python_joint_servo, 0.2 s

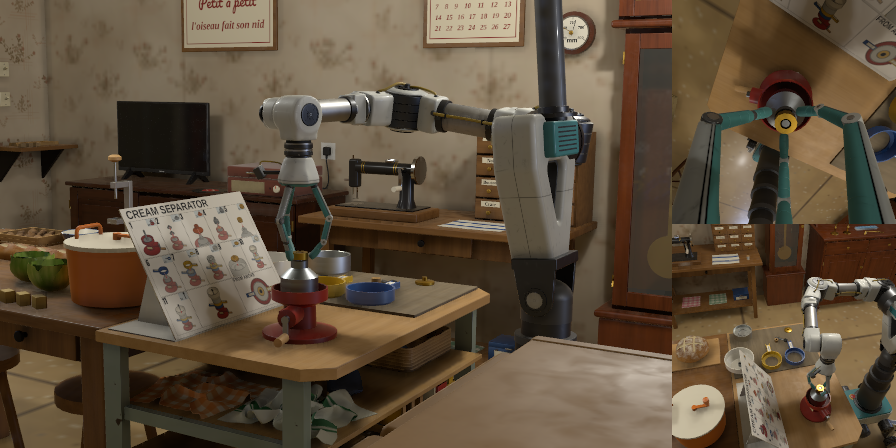R joints 104 2 -94 78 -80 88 -14, 486 167 177, 0 0 -100, 0 -100 0, 43, tips 0 -28 199, 25 14 199, -24 14 199. Torso joints 290. Base. Camera -628 1770 526, 53 -83 -14, -84 -54 1
arm.servo_j([1.814, 0.041, -1.643, 1.369, -1.404, 1.537, -0.248])
arm.gripper.move(0.043)
arm.move_thumb(0.000, -0.028, 0.199)
arm.move_index(0.025, 0.014, 0.199)
arm.move_middle(-0.024, 0.014, 0.199)
torso.move(0.290)
base.move(0.000, 0.000, 0.000)

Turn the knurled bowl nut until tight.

arm.servo_j([1.793, 0.043, -1.614, 1.372, -1.428, 1.561, -0.869])
arm.move_index(0.024, 0.014, 0.199)
